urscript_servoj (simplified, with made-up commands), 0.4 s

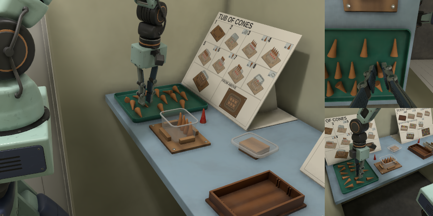R joints -26 39 14 107 -3 33 -71, 394 328 38, -5 13 -99, -94 -35 0, 18. Torso joints 345. Camera 128 -667 476, 28 86 -42, 95 -31 0
servoj([-0.4592, 0.6779, 0.2514, 1.8677, -0.0449, 0.5725, -1.2420])
rq_move(222)
set_torso([0.345])

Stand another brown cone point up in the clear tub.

servoj([-0.4642, 0.7020, 0.2464, 1.8680, -0.0520, 0.5466, -1.2381])
